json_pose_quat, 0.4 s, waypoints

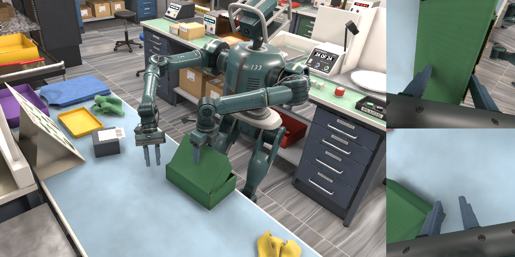R 649 -49 945, 34 47 -82, 59 -78 -20, 30. L 530 105 1000, 0 0 -100, -100 5 0, 66. Base. Camera 1260 632 1726, -65 -52 -56, -64 76 4
{"right": {"position": [0.649, -0.049, 0.945], "rotation": [0.184, -0.912, -0.277, -0.240], "gripper": 0.030}, "left": {"position": [0.530, 0.105, 1.000], "rotation": [0.003, 0.688, -0.726, 0.000], "gripper": 0.066}, "base": [0.000, 0.000, 0.000]}

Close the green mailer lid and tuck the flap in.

{"right": {"position": [0.643, 0.030, 0.918], "rotation": [0.236, -0.904, -0.323, -0.151]}, "left": {"position": [0.525, 0.107, 0.992], "rotation": [-0.009, 0.687, -0.726, 0.012]}}
